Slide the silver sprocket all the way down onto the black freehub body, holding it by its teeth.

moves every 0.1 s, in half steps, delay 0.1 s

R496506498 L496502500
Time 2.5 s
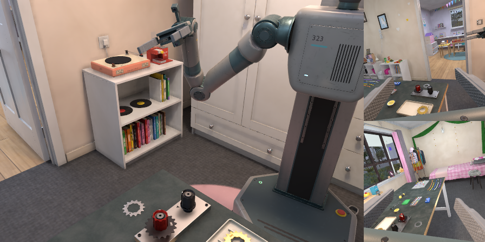C528 R479555489460507408416538539128e521630578 L605556358405507531531502595128e694617383

R495502484504498502500
R495500462512494505500
R492500430521488508500
R489508405529482509500 L498504498
R488520389533478511500
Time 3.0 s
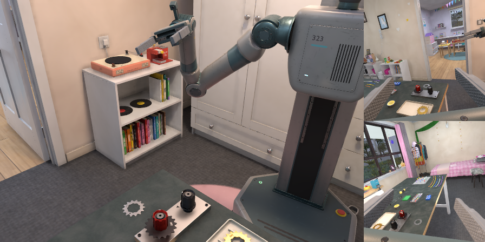C528 R478555479465515407413531538128e512622579 L605556358405507531531502595128e694617383

R489534380535476513500
R491546380535474515500e410372500
R491558382534474515500e417370497
R490566388531474513500 L496502498
R490572394529476511500
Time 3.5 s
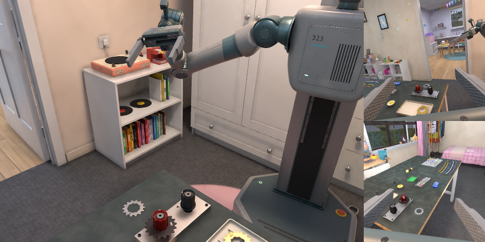C528 R476562456479534408405515528128e497603579 L605556358405507531531502595128e694617383

R489574405525476510500
R490572417523478510500
R489570427521480508500e461460441
R489572427519478508500e470508412
R491582419521474508500e476538388
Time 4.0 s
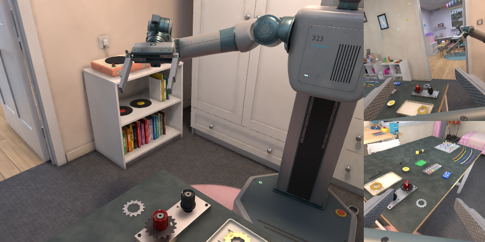C528 R475577437490549414401504513128e486583573 L605556358405507531531502595128e694617383

R492592410523472508500
R494596408523470510487
R494598410523470510500
R494600412523468508482
R494604414523468508500
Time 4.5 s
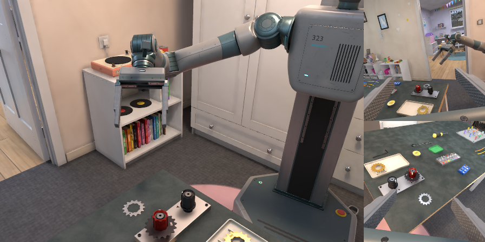C528 R473596419504563422400497492103e482593548 L605556358405507531531502595128e694617383

R492606416523466508486
R493606420521464508500
R493604424521462506487
R494600430521462506500
R494594436521462506500
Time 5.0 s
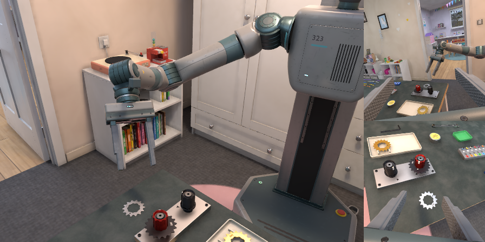C528 R472619400522576439408496462075e484597517 L605556358405507531531502595128e694617383

R493578448518468504500
R494560460516476501500
R496542474512486499500
R495528484
R495516492
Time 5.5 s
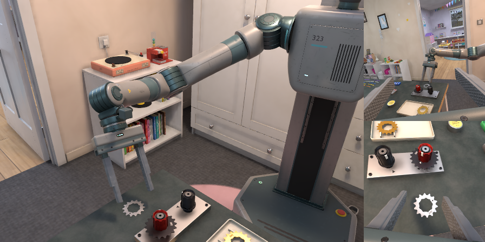C528 R472631392531582452416500446075e487594499 L605556357405507531531502595128e694617383

hold
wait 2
R496506498
hold
R494508497
R492510497
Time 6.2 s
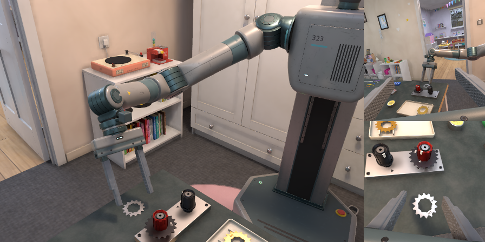C528 R472632392531582452416500446075e487594498 L605556358405507531531502595128e694617383

hold
hold
hold
R497522494500500500495
R497540488
R497542490
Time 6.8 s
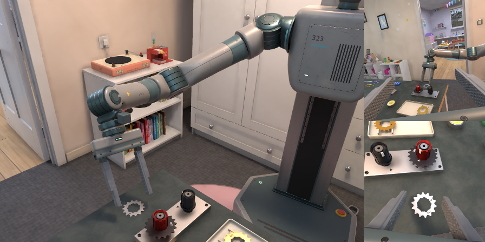C528 R471633392531582452416500446073e488594498 L605556358405507531531502595128e694617383

R495532492
R496520496
R496518498
hold
hold
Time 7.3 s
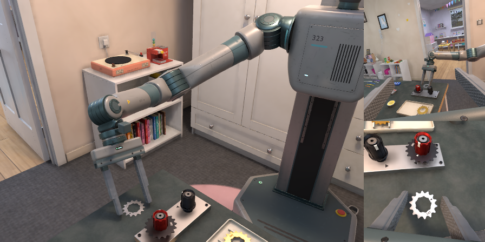C528 R471639390531582452416500446070e489596496 L605556358405507531531502595128e694617383

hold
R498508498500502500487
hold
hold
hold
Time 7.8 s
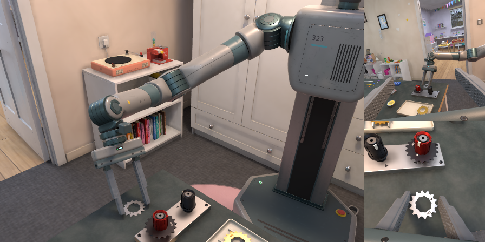C528 R471639390531582451415500447060e489596497 L605556358405507531531502595128e694617383

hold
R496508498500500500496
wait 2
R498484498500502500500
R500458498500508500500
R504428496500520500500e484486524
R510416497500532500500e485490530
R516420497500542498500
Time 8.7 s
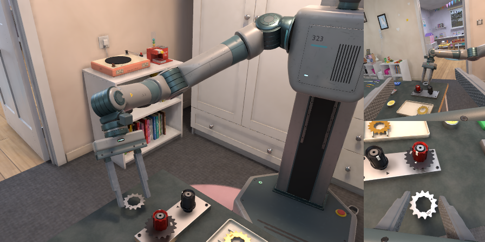C528 R472631390527582449412500453060e488595499 L605556358405507531531502595128e694617383

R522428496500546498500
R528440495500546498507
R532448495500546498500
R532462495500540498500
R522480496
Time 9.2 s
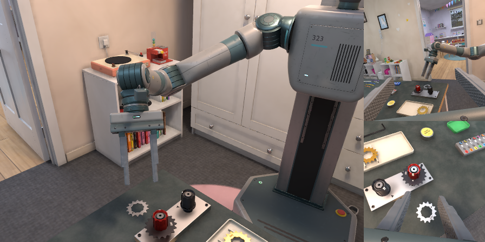C528 R478616390509582443401500485057e486594505 L605556358405507531531502595128e694617383

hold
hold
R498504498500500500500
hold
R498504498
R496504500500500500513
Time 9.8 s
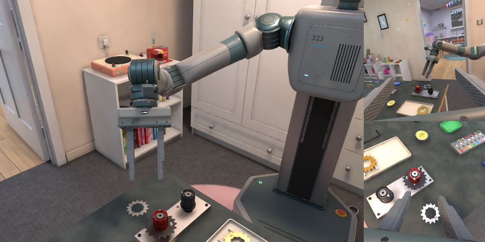C528 R480614389504582443400500493057e486594505 L605556358405507531531502595128e694617383

R492512501500496502500
R484524501500488504517
R476542502500478504500
R468560503500470502500
R468576503500464498500
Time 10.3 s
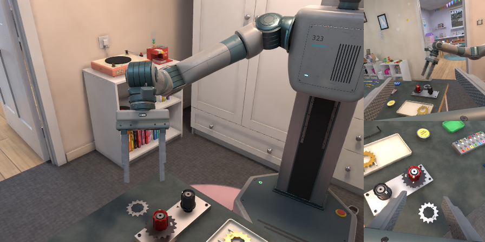C528 R478617390506582443401498487074e486595506 L605556358405507531531502595128e694617383

R470588501500462496500
R478578500500468496500
R486554499
R494528499
R496514500500498500500
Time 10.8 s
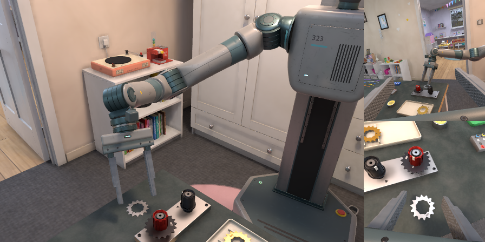C528 R473632390521582446407500463074e487597503 L605556357405507531531502595128e694617383

hold
hold
R496504498
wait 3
R498502498
hold
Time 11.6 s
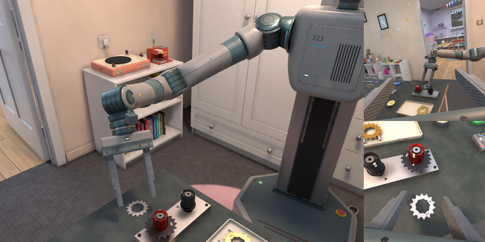C528 R473633390521582446407500463074e487597503 L605556358405507531531502595128e694617383

hold
hold
R496524498502500500495
R496540498
R498544498
R498532498
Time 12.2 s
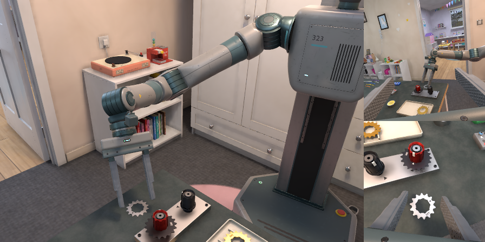C528 R473635390521582447407500463069e488598503 L605556358405507531531502595128e694617383

R498522498
R496518500
hold
hold
hold
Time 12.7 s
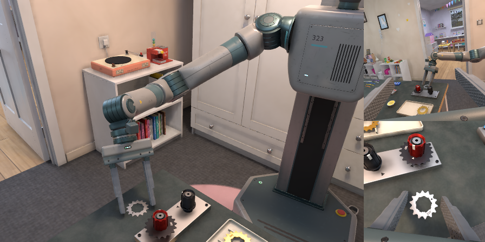C528 R473639390521582447407500463069e489600503 L605556358405507531531502595128e694617383

R496508498500500500488
hold
hold
R498508498500500500496
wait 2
R498486498502502500500
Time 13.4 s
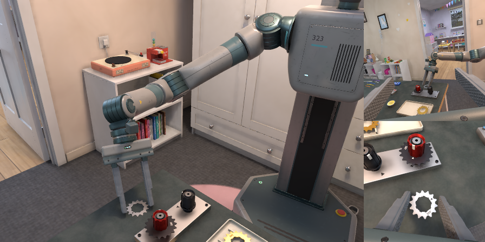C528 R473639390521582447407500463060e489600503 L605556358405507531531502595128e694617383

R500464498502506500500
R504440498500518500500
R510432497500528500500
R516434499500536500500e491490517
R522440496500538498500
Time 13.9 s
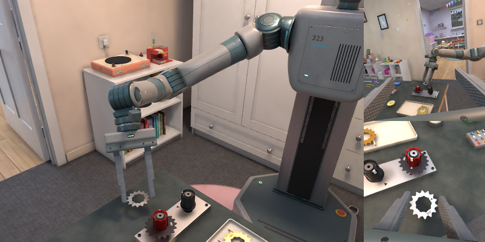C528 R475629390515582445403500474060e487597505 L605556358405507531531502595128e694617383

R528448495500540498500
R530456495500540498500
R534462495500540500500
R538470495500540500500
R540476494500540500500
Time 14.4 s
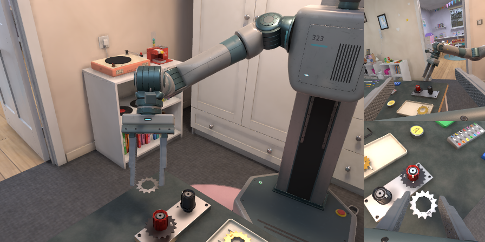C528 R481618389498582443400500503060e486597506 L605556358405507531531502595128e694617384

R542484494500538500500
R541488492500538500500
R542494494500540498500
R542498494500540498500
R542504494500540500500
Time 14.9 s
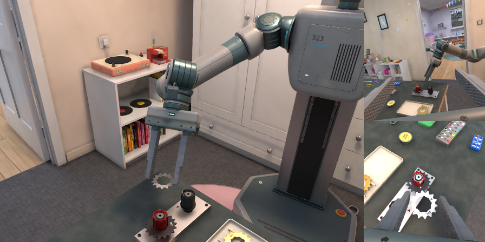C528 R491614388482582446405500532060e489599501 L605556358405507531531502595128e694617383

R540508494500540500500e523498442
R538510495500540500500e519486442
R534514495500540500500e513476445
R532516495502540500500e513470443
R526520496502538500500e513470443
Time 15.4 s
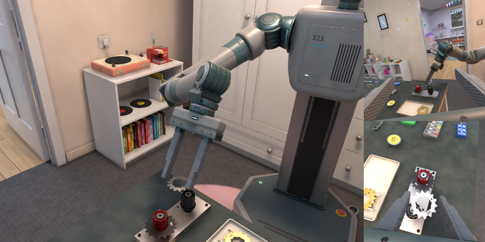C528 R499615387466582453419500559060e493599492 L605556358405507531531502595128e694617383

R522520496502536500500e515470444
R516520499500532500500e514474453
R510518499500528500500e514478459
R504518500e507480471
R502516498500508498500e502480480
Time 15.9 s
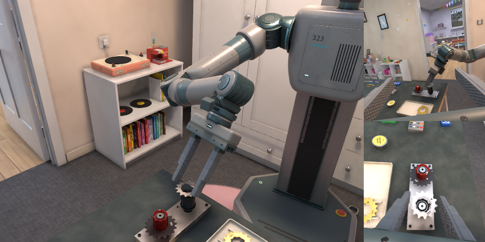C528 R504618387456582463436500577060e495594483 L605556358405507531531502595128e694617383

hold
hold
hold
hold
R496510500e503490488
R496516500500500500490e499486490
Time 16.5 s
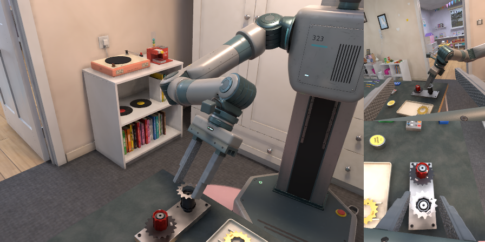C528 R504620387455582464437500578060e494592483 L605556358405507531531502595128e694617383

R496520500e497482492
R496518500e497480490
R498514500e497478490
R498512500e497476488
R498510500500504500500e499474484
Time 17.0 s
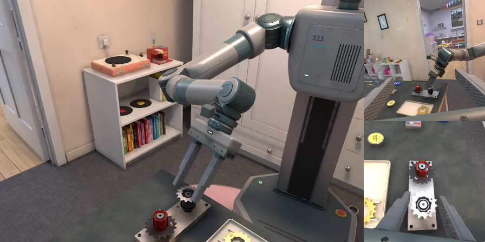C528 R504622387455582464437500578059e493590484 L605556358405507531531502595128e694617383

R498510500500506500500e500474482
R498510500e500476482
R498512500502504498500e500476482
hold
hold
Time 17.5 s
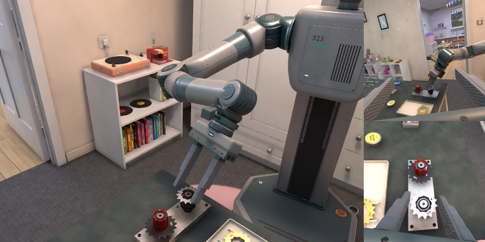C528 R504623387454582466440500580059e491586483 L605556357405507531531502595128e694617383

hold
R498512500e505490488
R498520500e503490490
R498530500e501486490
R498534500e501488490
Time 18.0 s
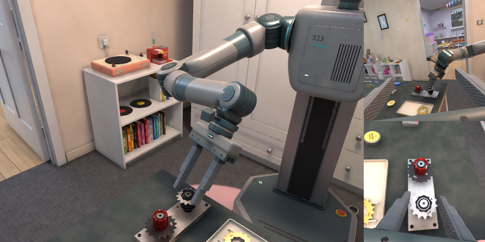C528 R504625387454582466440500580059e491585483 L605556358405507531531502595128e694617383

R498532500e503492490
R498530500
R498526500
R498524500
hold
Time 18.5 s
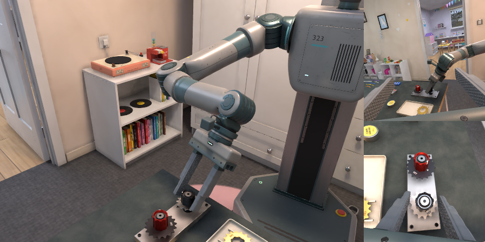C528 R504630387454582466440500580059e491585484 L605556358405507531531502595128e694617383

hold
hold
R498508500500500500515
hold
hold
hold
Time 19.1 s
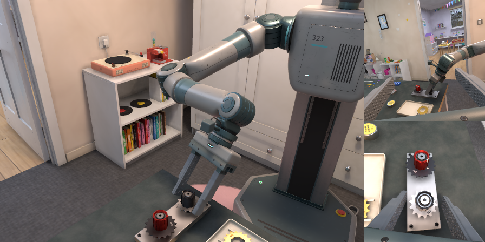C528 R504631387454582466440500580074e491586484 L605556358405507531531502595128e694617383

R498490498
R498464500
R500430504498498498500
R503400512492494499500
R508384521484490495518
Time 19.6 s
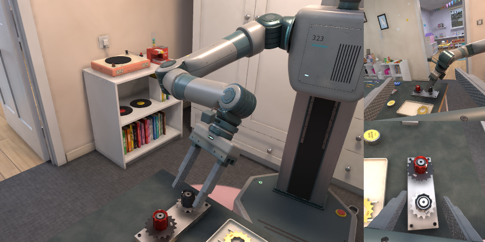C528 R504623388454582465440501580074e490583484 L605556357405507531531502595128e694617383

R515380533477486494500 L496502500
R522386548473484494522
R530396564473482494500e463456562
R532416569475482494517
R530438564479486494500
